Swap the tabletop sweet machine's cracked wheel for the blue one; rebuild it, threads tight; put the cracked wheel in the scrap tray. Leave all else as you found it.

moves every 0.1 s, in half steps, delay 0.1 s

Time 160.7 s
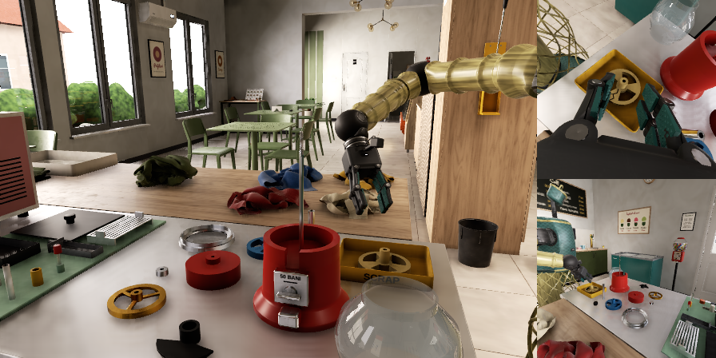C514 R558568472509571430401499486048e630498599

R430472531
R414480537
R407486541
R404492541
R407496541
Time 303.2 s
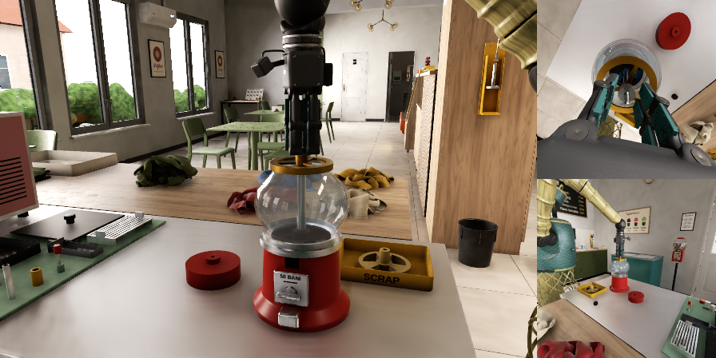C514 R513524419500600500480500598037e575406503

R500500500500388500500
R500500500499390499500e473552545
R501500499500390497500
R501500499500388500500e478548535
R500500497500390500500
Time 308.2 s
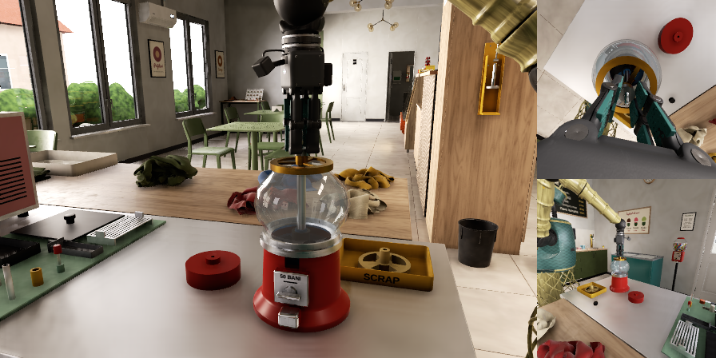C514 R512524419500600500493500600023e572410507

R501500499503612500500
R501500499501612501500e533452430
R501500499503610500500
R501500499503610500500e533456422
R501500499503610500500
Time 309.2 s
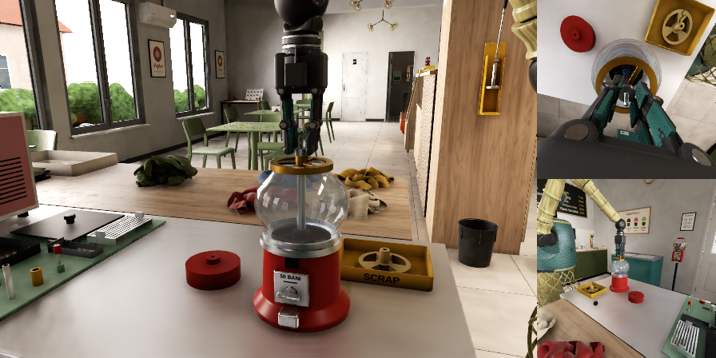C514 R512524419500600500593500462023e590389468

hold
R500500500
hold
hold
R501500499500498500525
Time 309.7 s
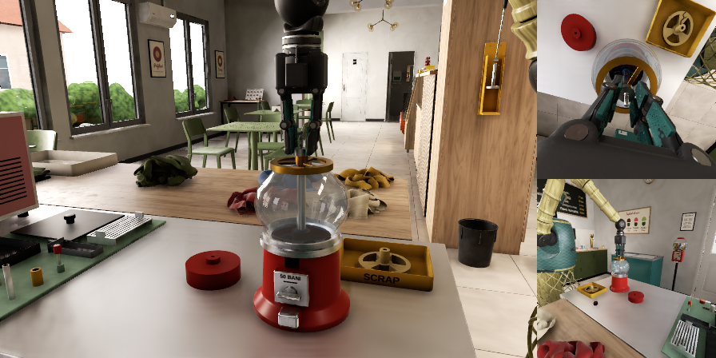C514 R512524419500600500596500472022e589389471

hold
hold
R499496499
R500486500
R500470500
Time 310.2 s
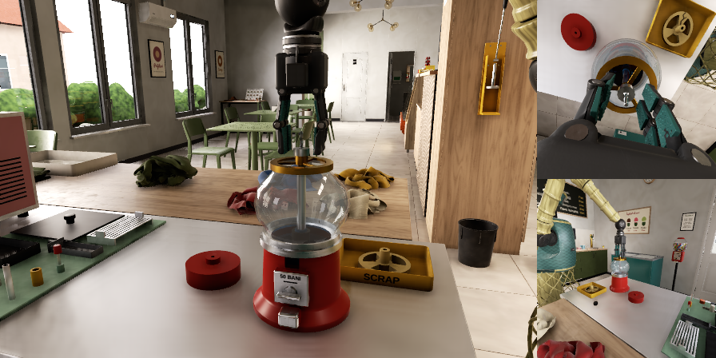C514 R512524419500600500596500472047e589389471

R499444501
R493424504500496500500e526484528
R481432512500492500500
R465456522499490499500
R450494531500484497500
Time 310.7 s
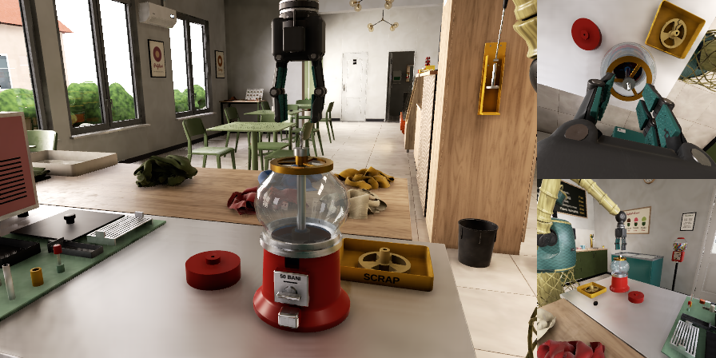C514 R511509420499600500597501475047e594386476

R438524539501476499500
R429548545500470500500e435550539
R428562546500466500500e429560542
R429572547500464500500e431566538
R434576543500464503500e435568534
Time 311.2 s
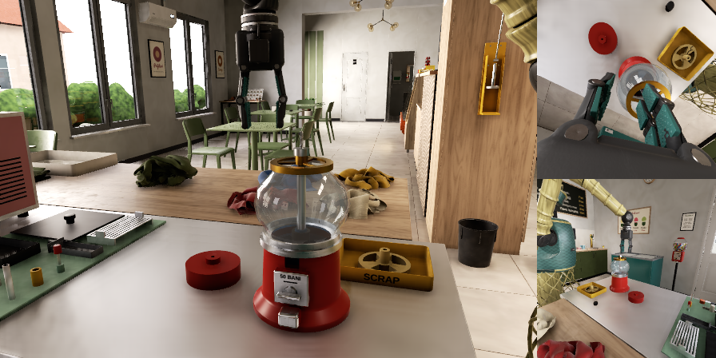C514 R494516431501600500600499498047e581396486

R438580539500462503500e437568532
R442584538501462501500e438572528
R445588535500464500500
R451594533499462501500
R457596527500462503500
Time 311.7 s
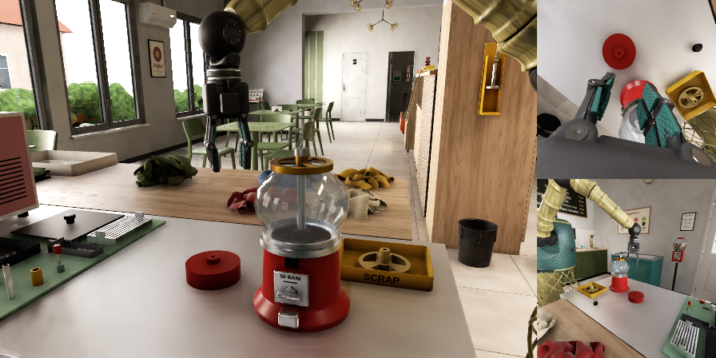C514 R477538442501600500595499532047e564416494

R464600523500464503500e454576516
R473604518499466501500e456578514
R480606514499468501500e459576509
R484598509500478503500e467566500
R493588504500486503500e472558496
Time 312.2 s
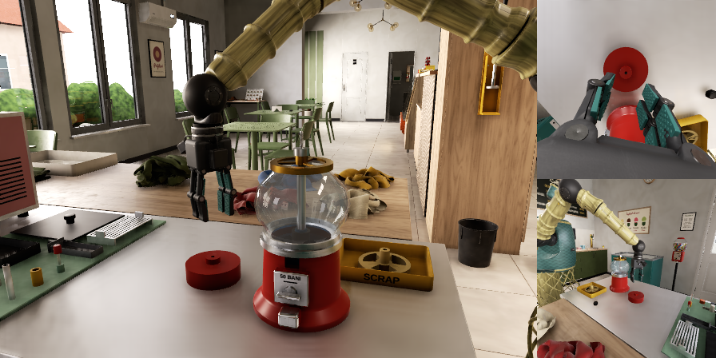C514 R468565448501600500579499561047e551437497

R497566500500492503500
R501544499
R501526499
R501514499
hold
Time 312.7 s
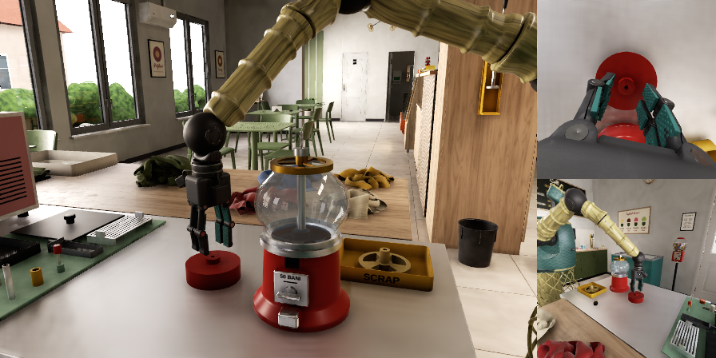C514 R466582449500600500575500567048e546447496

hold
hold
R501508499
R500518500
R500524500
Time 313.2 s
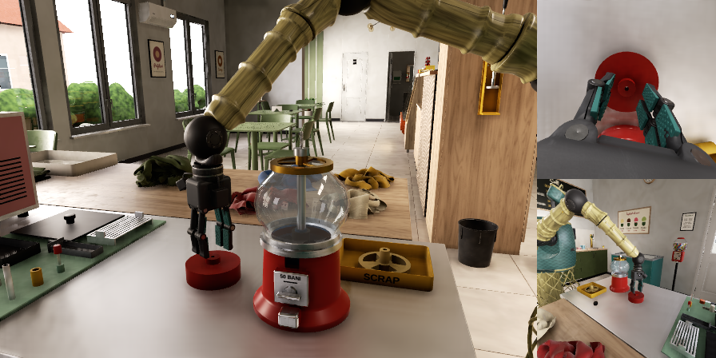C514 R467584449500600500575500566047e546448495

R500522500
R501516499
R501510499
hold
hold
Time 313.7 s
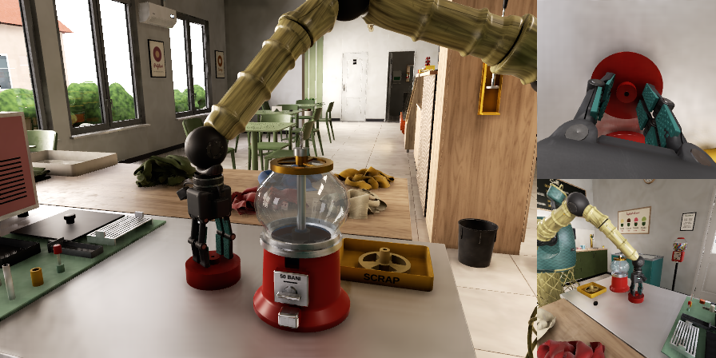C514 R467588449500600500575500566048e545451494

hold
R500500500500500500468
hold
hold
hold
hold
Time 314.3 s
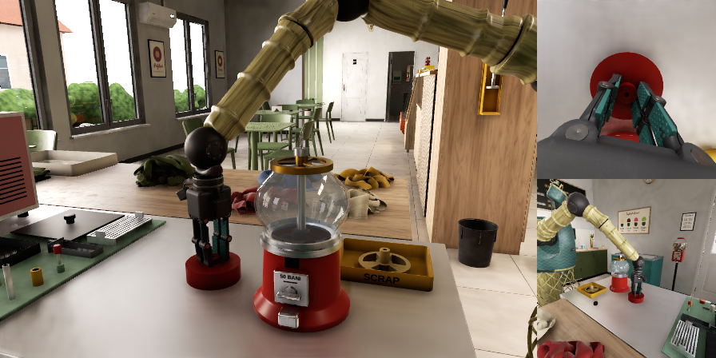C514 R467588449500600500575500566029e544451494

hold
R500492500
R500480500e505492511
R501456499
R501428499500498500500
R503406497500490500500
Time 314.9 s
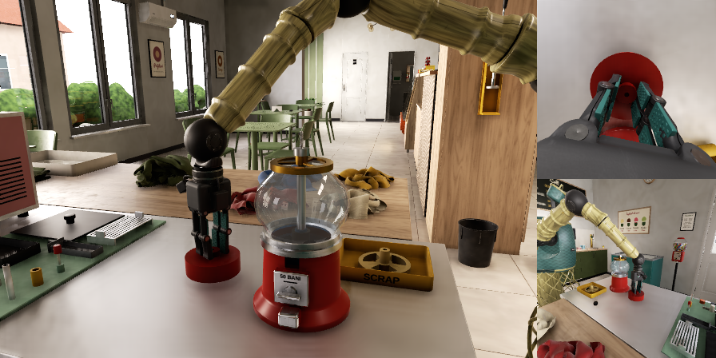C514 R466582449500600500575500567029e546448496

R504396496500482500500e529448525
R504392496500470500500e530454532
R507392496500458497500e530458535
R510392493500450497500e530460535
R513392490500448500500e530462532
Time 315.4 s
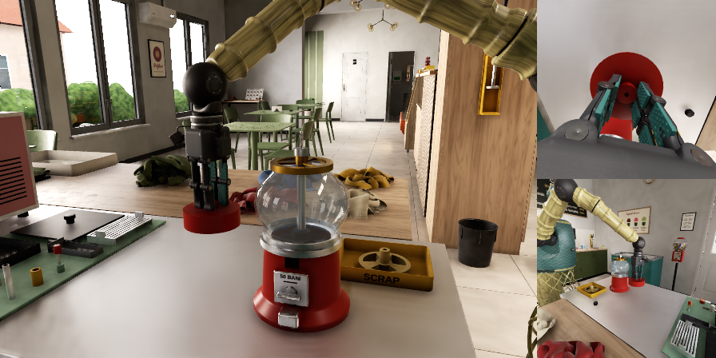C514 R468554449500600500554500584029e554435503

R516392488500448500500e532464531
R520392486500446500500e532466528
R525396482500446500500e529468525
R532400478500448497500e530468524
R539402474500446497500e531468521
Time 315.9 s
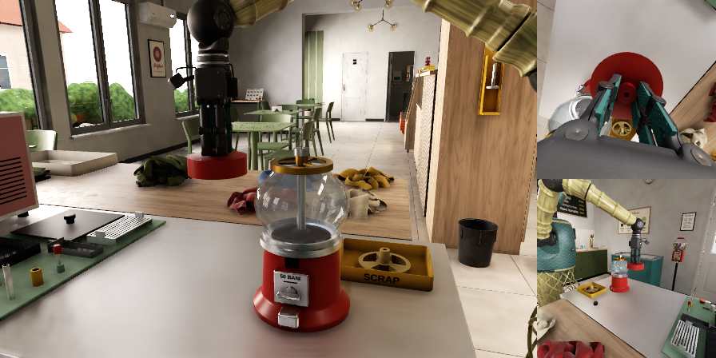C514 R473526445500600500508500600029e562425511

R546408470500446500500e529470519
R556416463500446500500e531470518
R566426457500446500500e528474515
R575444448501446499500e525478512
R584460443500448497500
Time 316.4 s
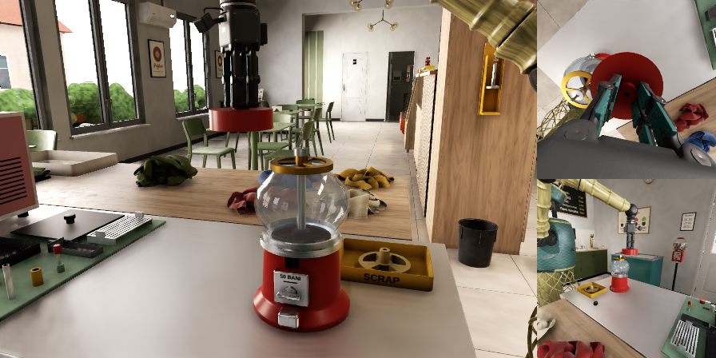C514 R488504436499600500458500591029e571416517

R588480442499452499500
R589496443499458499500
R579516450500470497500e503496497
R558536462500482497500e493504496
R535546476499492499500e490508495
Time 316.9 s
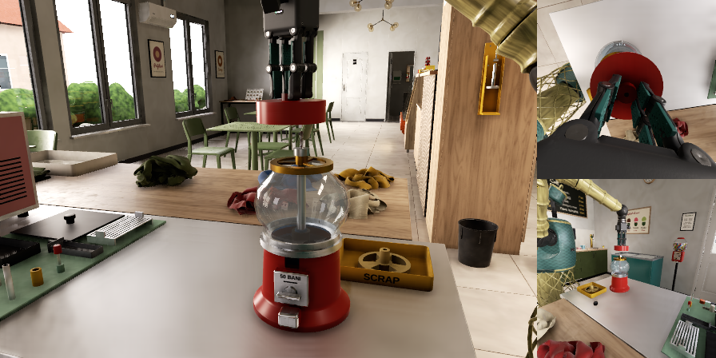C514 R510502422500600500428499570029e575412517

R516542491e489510497
R506530497e490510498
R501518499
R501510499
hold
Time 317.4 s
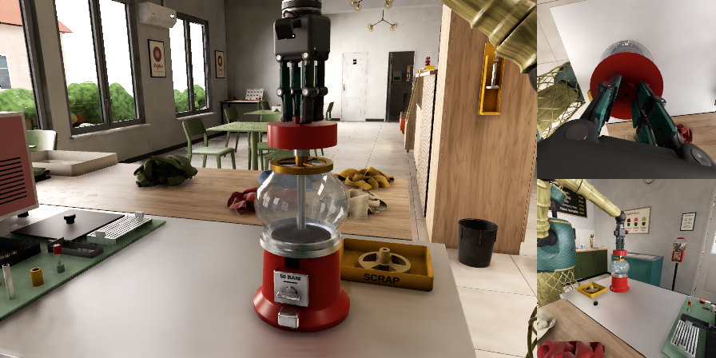C514 R513511420500600500427500568029e573414516

hold
hold
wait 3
R499500499
R499504496
R500508497
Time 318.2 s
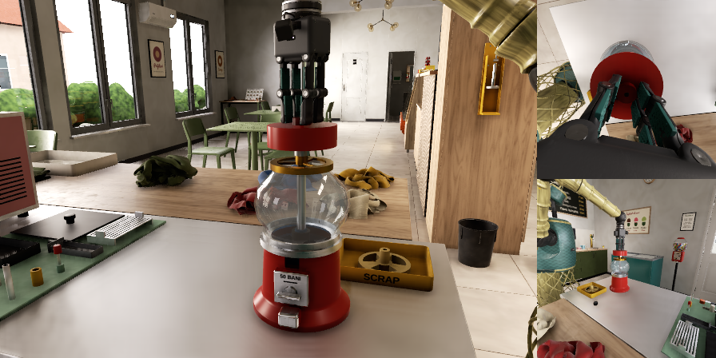C514 R513511420500600500427500568029e573414516

R501510499
R500508500
R500508500
R501508499
R501510499
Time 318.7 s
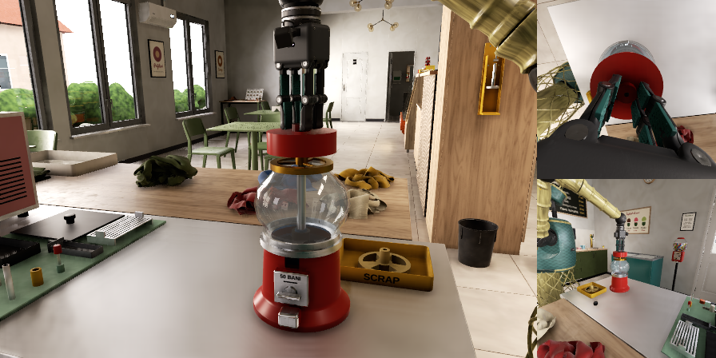C514 R513514420500600500427500568029e572415516

R500508500
R500508500
R500510500
R501510499
R501508499
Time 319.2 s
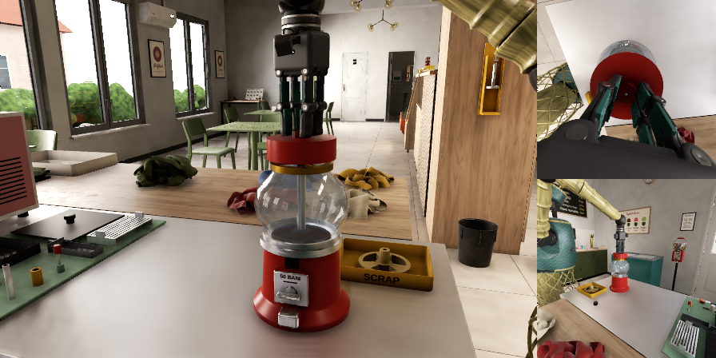C514 R512517420500600500427500568029e571415515

R501508499
R500508500
R500508500
R501508499e494508503
R501506499
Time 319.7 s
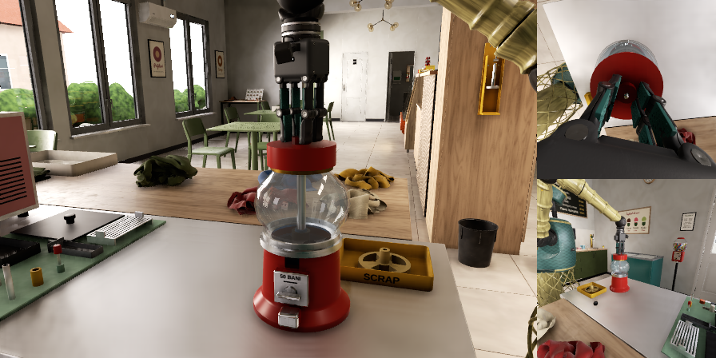C514 R512520420500600500427500568029e570416515

R500498500
R500498500
hold
hold
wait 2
R501498499500500500519
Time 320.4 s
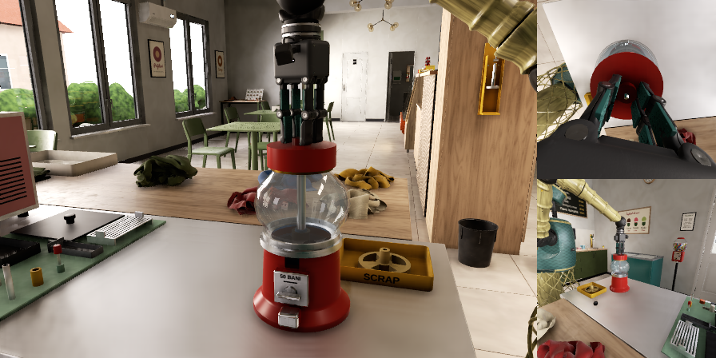C514 R512520420500600500427500568029e570417515

R501500499
hold
R500498500
R500486500
R501474501
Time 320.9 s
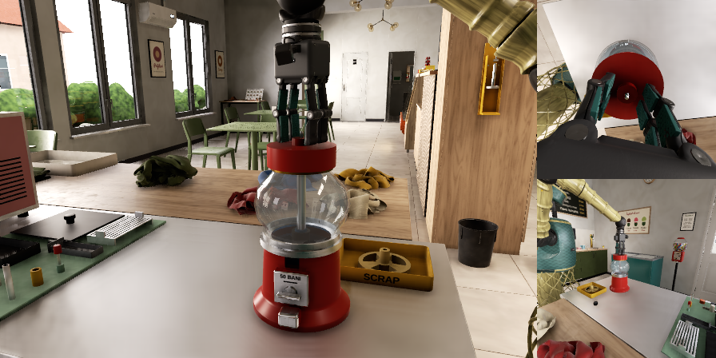C514 R513520419500600500427500568048e570417515

R501458504500498500500
R504448513500496500500
R506458536500492500500
R511478561500484500500e525508562
R513500584500468500500e524528584
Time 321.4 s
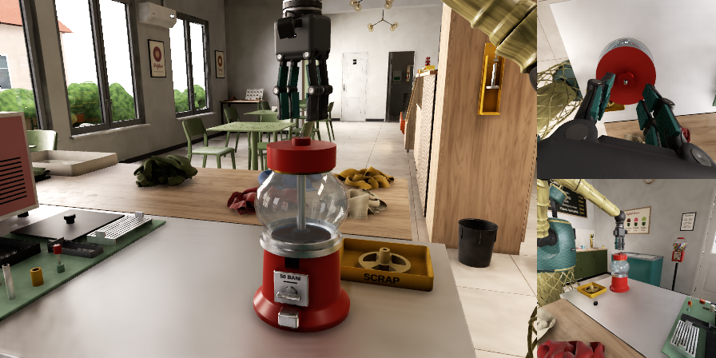C514 R513509423500600500425500566048e575413520

R516516595500454500500e526540594
R518528598501440499500e526552597
R517534597501430499500e526560597
R516540592500428500500e527564593
R517546591500426500500e530566587
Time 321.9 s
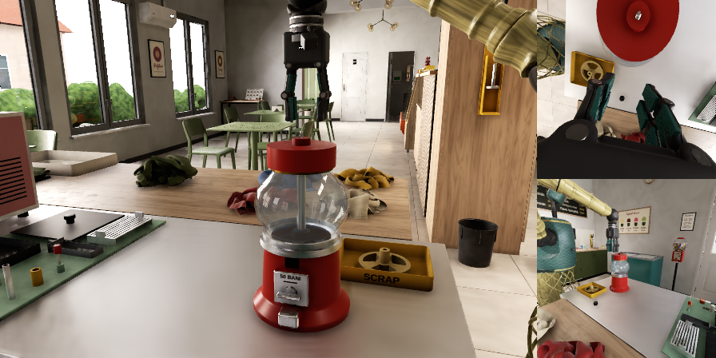C514 R517514448500600500403500525048e582425545

R517552588503426500500e529568580
R513558584503426500500e529570574
R512564577500426500500
R513572573500426500500
R514576567500428500500
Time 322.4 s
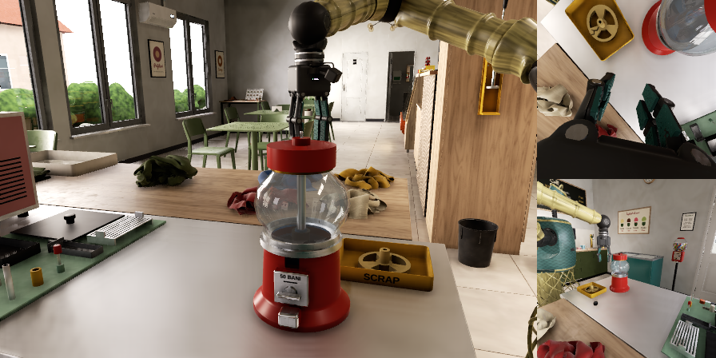C514 R521529472500600500410500457048e590444567

R512582560501426499500e521564543
R510586551500426500500e517564536
R509592544500428500500e513556529
R507596537501428501500e505548520
R506598530501428501500
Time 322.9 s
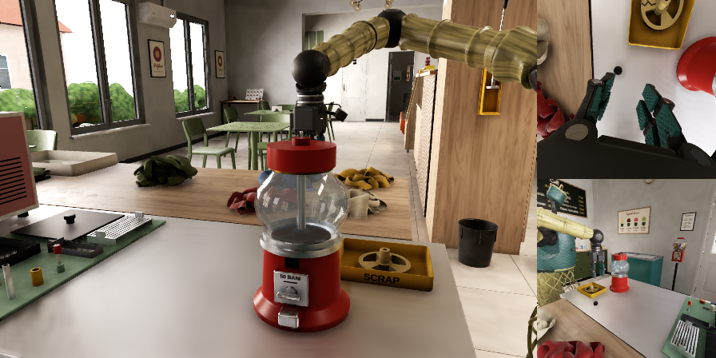C514 R524552488501600499457500410048e596461578

R504598521499436501500
R504598516499448501500
R504590510500466500500e480528494
R501578504500480500500
R500558500
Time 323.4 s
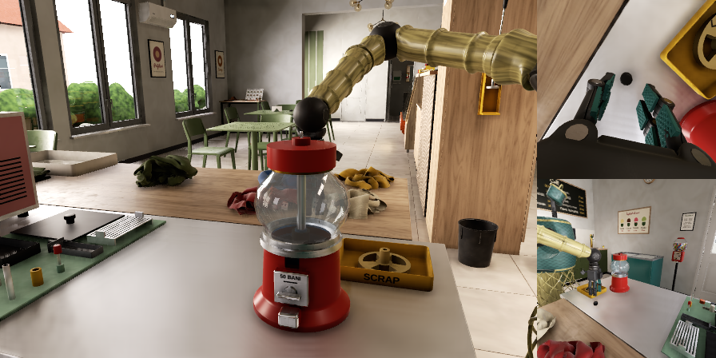C514 R525579494501600500509500400048e593470579

R501536499500498503500
R501520499
R501510499
R501504499500500500500
hold
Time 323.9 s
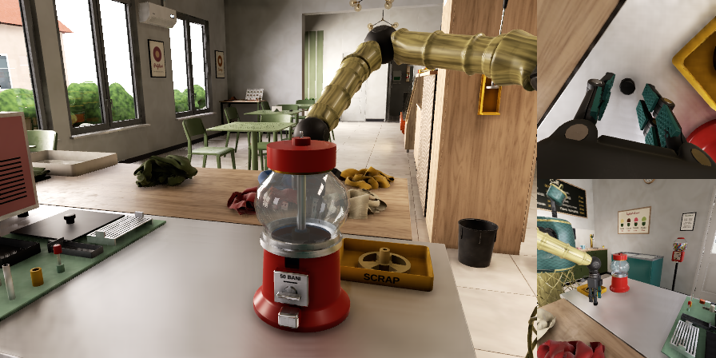C514 R525589494500600500513500401048e589472577

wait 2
R500500500
R500506500
R501516499
R502526496
R500530497
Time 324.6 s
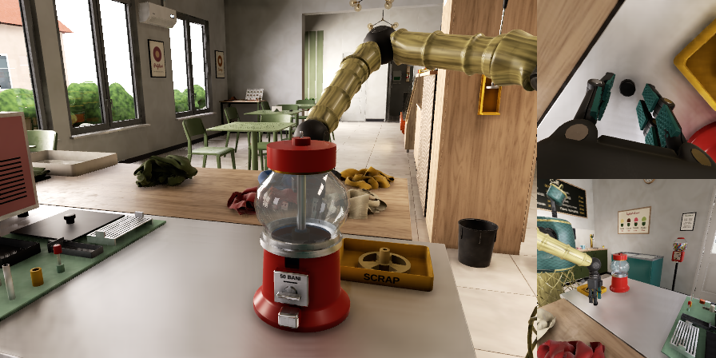C514 R525591494500600500513500401048e588472576

R501526499
R501516499e497510500
R500508500
hold
hold
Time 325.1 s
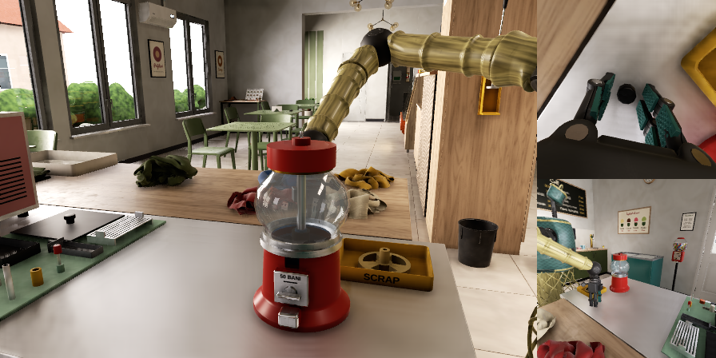C514 R525597494500600500513500401048e586474575

hold
hold
R501498499500500500468
hold
hold
hold
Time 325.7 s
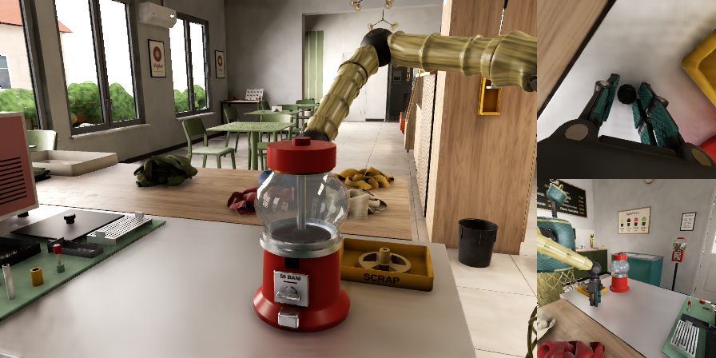C514 R525596494500600500513500401026e586474575

hold
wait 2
R500486497
R500468497
R500440497500498500500
R500416497500496500500e532482519
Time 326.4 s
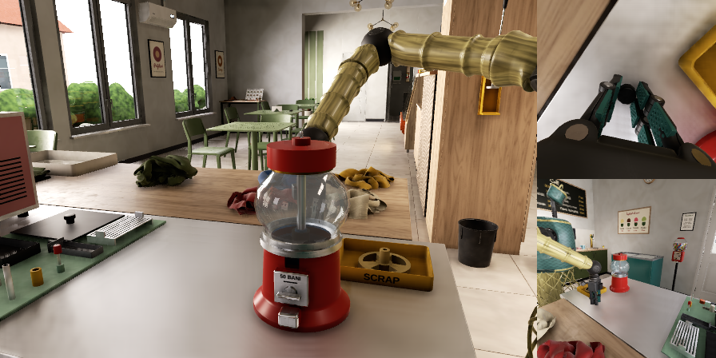C514 R525593494500600500513500401026e587473575

R500400494500492500500e533478518
R499392487501488499500e525474512
R496390479501482499500e516468502
R495392472501476499500e507466496
R494396464501474499500e497462489
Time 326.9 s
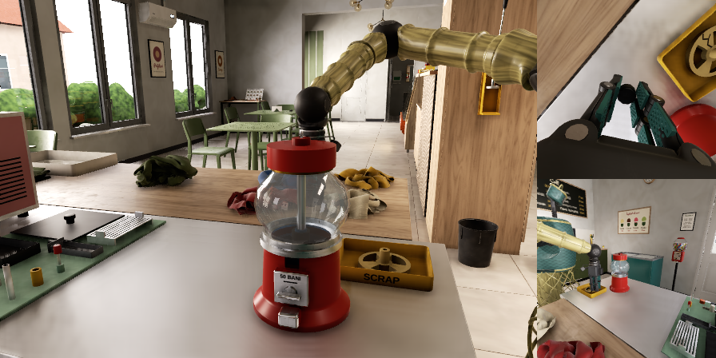C514 R525567491499600500522500403026e595467579

R493398457501474499500e489456480
R492402447500472500500
R490406440499472499500
R489410433500472497500
R488418426501472499500e463448449
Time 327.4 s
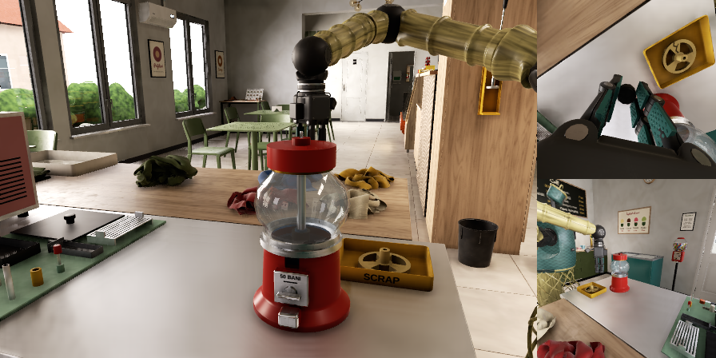C514 R522540479500600500546500411026e592455573

R485428418500474500500
R484434413500474500500
R483440409499472501500
R484446405499472501500e457462431
R484452402499474499500e453468426
